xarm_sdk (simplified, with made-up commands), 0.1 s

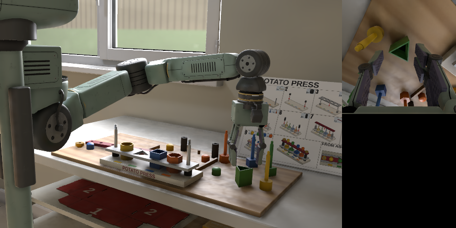R 644 -295 888, 0 0 -100, -67 74 0, 56. Base. Camera -202 -748 1184, 75 63 -19, 65 -76 3
arm.set_servo_cartesian([644.2, -294.7, 887.5, 179.9, 0.0, -137.8])
arm.set_gripper_position(399)
base.move(0.0, 0.0, 0.0)

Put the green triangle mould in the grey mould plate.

arm.set_servo_cartesian([644.6, -294.2, 869.9, 180.0, 0.0, -137.8])
base.move(-0.1, 0.0, 0.0)
